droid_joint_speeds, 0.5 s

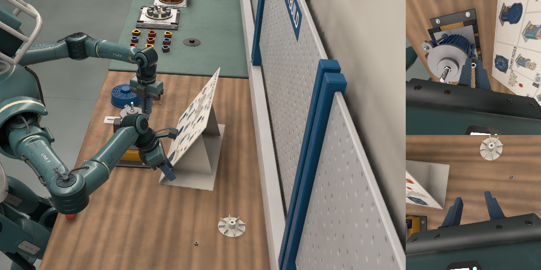R joints 95 88 -89 126 -111 78 57, 428 -403 184, 48 -15 -87, -30 -95 0, 45. L joints 93 -3 -82 61 -91 98 99, 507 -64 190, 0 0 -100, 58 -82 0, 9. Torso joints 340. Base. Camera -164 -1517 1211, 44 69 -57, 86 -50 6

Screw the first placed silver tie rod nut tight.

[0.00, 0.00, 0.00, 0.00, 0.00, 0.00, 0.00, 0.60, 0.01, 0.01, -0.02, 0.01, 0.02, -0.01, -2.01, 1.00, 0.000, 0.000, 0.000, 0.000]
